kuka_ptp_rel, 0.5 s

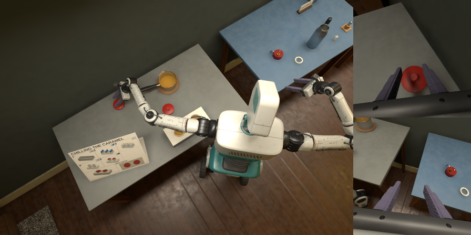R joints 65 84 -41 122 -71 71 -11, 432 -251 264, 42 52 -75, 78 -63 0, 64. L joints 11 80 -10 51 40 -79 -94, 230 895 70, -30 60 -74, 89 45 0, 56. Torso joints 384. Base. Camera -332 214 1630, 31 13 -94, 18 -98 -8

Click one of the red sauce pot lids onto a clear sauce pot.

L: PTP_REL {A1 0.95, A2 -2.77, A3 -1.28, A4 -1.45, A5 -2.07, A6 1.83, A7 1.12}
